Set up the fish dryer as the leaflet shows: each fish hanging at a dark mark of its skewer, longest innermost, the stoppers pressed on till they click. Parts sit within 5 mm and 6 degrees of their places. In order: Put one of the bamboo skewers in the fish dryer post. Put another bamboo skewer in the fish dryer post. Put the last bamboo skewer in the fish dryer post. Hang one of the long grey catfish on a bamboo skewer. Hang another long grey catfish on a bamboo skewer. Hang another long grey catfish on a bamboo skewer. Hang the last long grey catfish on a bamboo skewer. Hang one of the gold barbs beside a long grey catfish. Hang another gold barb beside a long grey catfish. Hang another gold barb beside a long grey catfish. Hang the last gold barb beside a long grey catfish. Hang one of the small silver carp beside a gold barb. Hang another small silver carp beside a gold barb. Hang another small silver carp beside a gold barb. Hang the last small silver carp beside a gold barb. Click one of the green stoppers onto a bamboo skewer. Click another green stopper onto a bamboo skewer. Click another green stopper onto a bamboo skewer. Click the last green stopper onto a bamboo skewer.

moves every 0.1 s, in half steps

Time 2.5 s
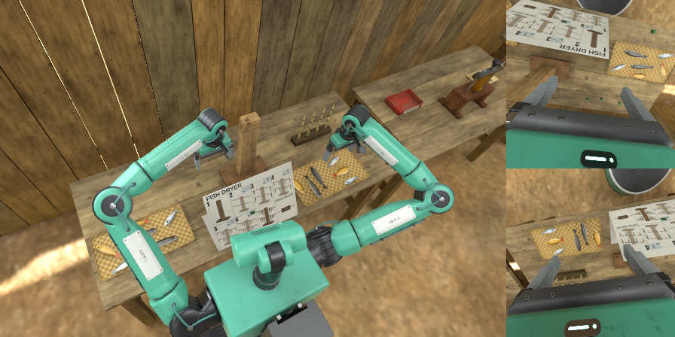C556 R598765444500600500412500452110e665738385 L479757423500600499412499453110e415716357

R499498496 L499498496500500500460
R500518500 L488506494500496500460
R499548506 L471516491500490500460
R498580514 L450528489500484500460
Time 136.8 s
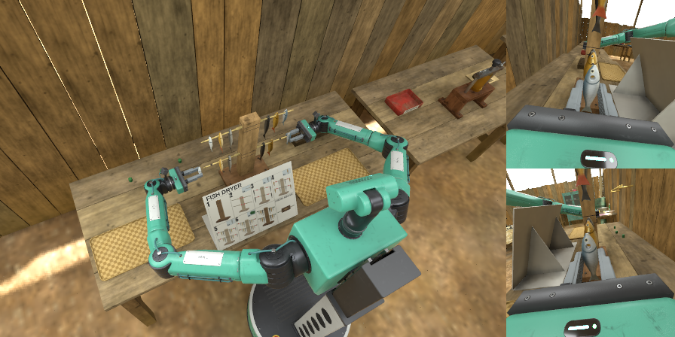C556 R562827511412500452452496588026e682800483 L462827457588500547547503412025e442802346

R475498483 L531498515
R469498481 L537498517
R458498476 L544496520
R457496475e474502509 L544496520
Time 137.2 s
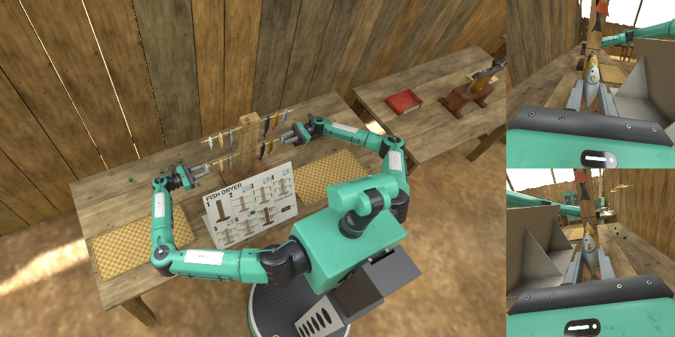C556 R555827507412500452452496588026e679802484 L470827462588500547547503412025e443804348

R466496480 L536494516
R479496488 L524496510
L512496503
L504498499e500496510
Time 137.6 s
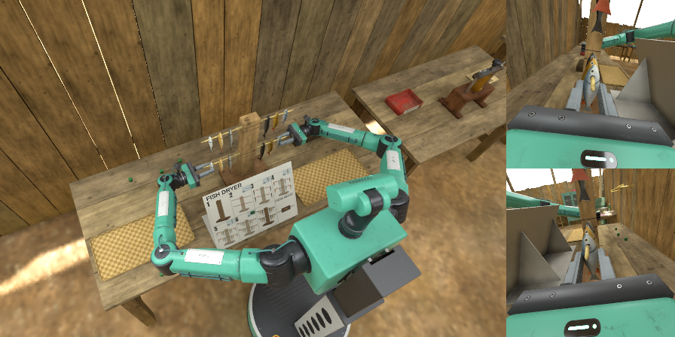C556 R551827505412500452452496588026e676802485 L474827464588500547547503412025e443805349

hold
hold
hold
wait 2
R502496496
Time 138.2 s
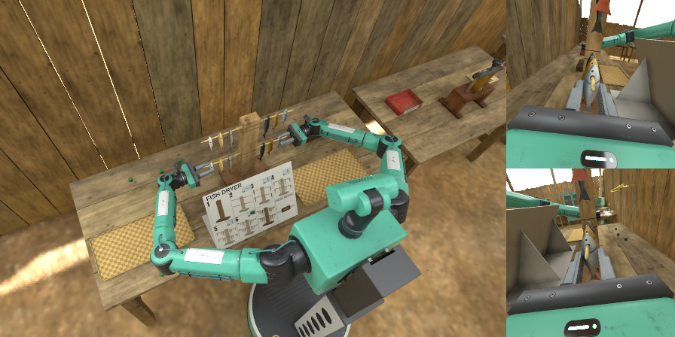C556 R551827505412500452452496588026e676802485 L474827464588500547547503412025e443804349

hold
hold
hold
R502498499500500500515 L502498499500500500515
hold
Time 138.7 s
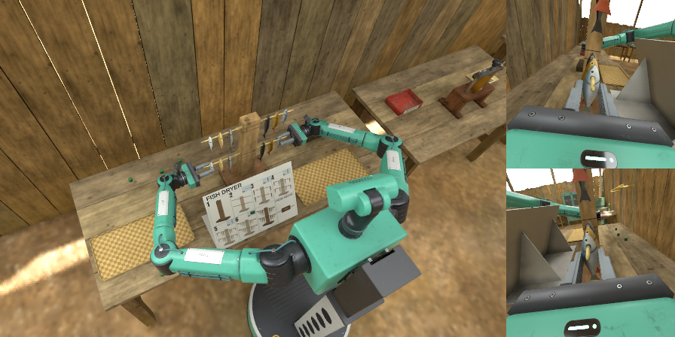C556 R551827505412500452453496588036e677801484 L474827464588500547547503412038e443804349

hold
hold
R512498503 L491498491
R532498514 L471498481
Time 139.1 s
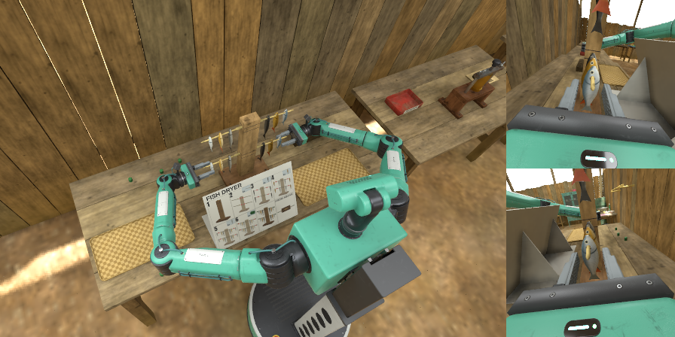C556 R552827506412500452452497588041e677801484 L473827463588500547547503412040e443804349

R549498523 L453498473
R554498527 L446498470
R548490529504500492500 L457502472500500507500
R537472530510500480500 L478508477499500518500
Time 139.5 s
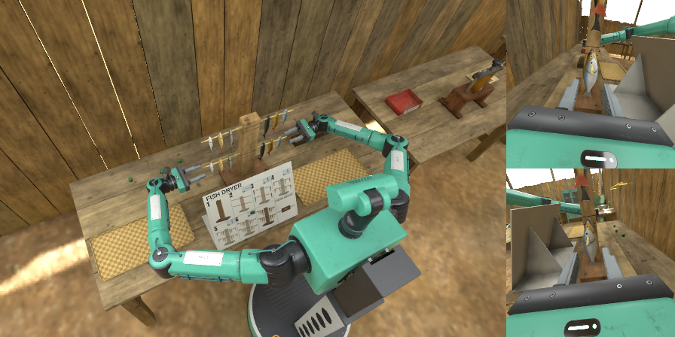C556 R561826511412502453453497588041e682799483 L464828458588501547547504412040e442802345

R525448531513500471500e511422515 L498514474498502528500
R514432532516500464500e499412518 L514518468499502533500
R502420533516502461497e489410518 L528520464498502534497
R492412533516502461500e474410519 L542520462498502534500
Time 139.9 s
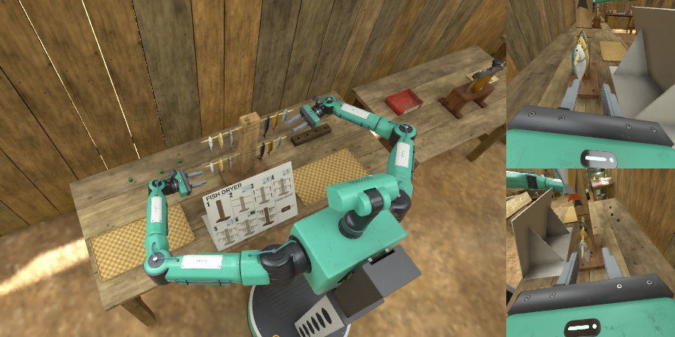C556 R564812519416532455452499588041e684782486 L467832451586524546544513411037e440797338

R485406531517502463500e460406519 L556522462496504532500e495486479
R481398531517500463500e449404518 L564522463496506532500e493470470
R480398530517502463500e439406515 L571524465496506532500
R481396529516502464500e431402508 L576522472496506532500
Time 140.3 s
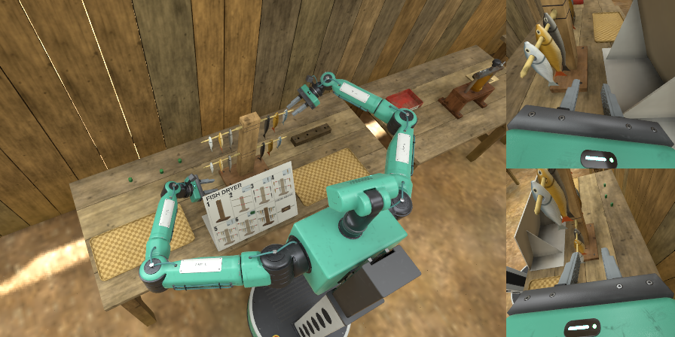C556 R560791526428558461453501588038e675763489 L481837444579544541536520409037e438791331

R484402526515502467500e431410504 L575518480497506530500
R490418520514502472500e438430500 L568516488496504525500
R495446514510502480500e454454499 L548510495499504518500
R499476506
